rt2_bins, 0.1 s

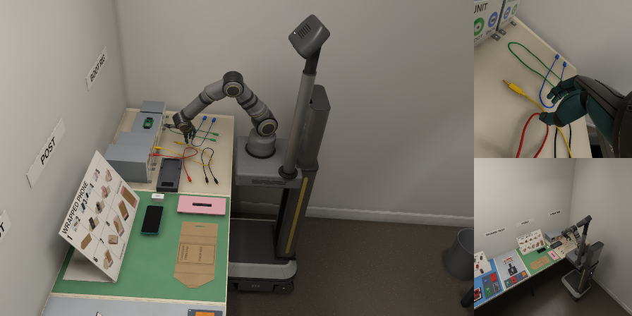R 412 -90 59, 0 0 -100, -39 -92 0, 28, tips 13 19 104, 20 59 105, 5 60 105. Base. Camera 264 1514 1314, -5 -76 -65, -100 0 8

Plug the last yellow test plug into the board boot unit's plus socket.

0 128 128 128 128 128 128 166 128 128 128 128 128 128 128 128 128 128 128 128
